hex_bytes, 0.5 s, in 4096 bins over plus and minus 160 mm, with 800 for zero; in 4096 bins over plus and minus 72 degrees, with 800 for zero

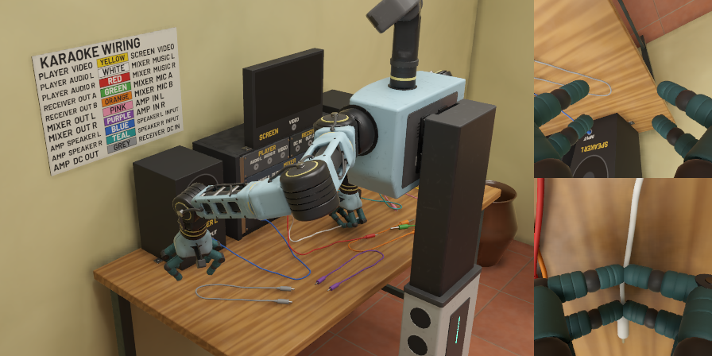R 248 1011 1825, -1 100 -1, -65 0 76, 0, tips 19 -5 108, 19 7 108, -19 6 107, -19 -7 107. L -183 824 1289, -9 95 29, -95 0 -30, 57, tips 19 36 119, 19 -37 119, -19 -37 119, -19 36 119. Base. Camera 1015, 0 41 91, 100 1 0

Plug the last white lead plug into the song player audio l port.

B909133488027E94C5FFA8008097F78007EA7EA8007E57F180081D7EF7FF7FF8008008008007CB800800800800800800800800800800800800800800800
